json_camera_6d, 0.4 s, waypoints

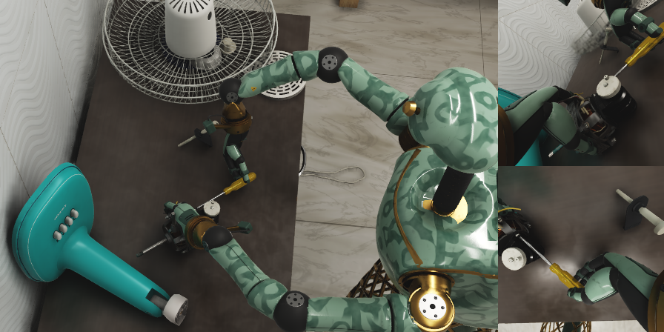R -11 28 1798, 37 93 -3, -32 16 93, 10, tips 14 26 105, 19 49 105, 4 49 105. L -134 127 1735, -15 39 91, 60 77 -23, 71, tips 3 1 103, 19 -84 106, 4 -81 105. Camera 1615, 3 -50 -86
{"right": {"position": [-0.011, 0.028, 1.798], "rotation": [-0.871, 0.341, -0.354, -0.319, 0.155, 0.935], "gripper": 0.010, "thumb": [0.014, 0.026, 0.105], "index": [0.019, 0.049, 0.105], "middle": [0.004, 0.049, 0.105]}, "left": {"position": [-0.134, 0.127, 1.735], "rotation": [0.784, -0.510, 0.354, 0.601, 0.765, -0.230], "gripper": 0.071, "thumb": [0.003, 0.001, 0.103], "index": [0.019, -0.084, 0.106], "middle": [0.004, -0.081, 0.105]}}

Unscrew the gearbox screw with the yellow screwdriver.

{"right": {"position": [-0.014, 0.029, 1.797], "rotation": [-0.863, 0.351, -0.364, -0.372, 0.048, 0.927], "gripper": 0.001, "thumb": [0.018, 0.044, 0.099], "index": [0.017, 0.036, 0.100], "middle": [0.004, 0.045, 0.104]}, "left": {"position": [-0.133, 0.128, 1.740], "rotation": [0.788, -0.509, 0.348, 0.597, 0.770, -0.226], "gripper": 0.056, "thumb": [0.015, -0.047, 0.094], "index": [0.017, -0.054, 0.107], "middle": [0.003, -0.064, 0.104]}}
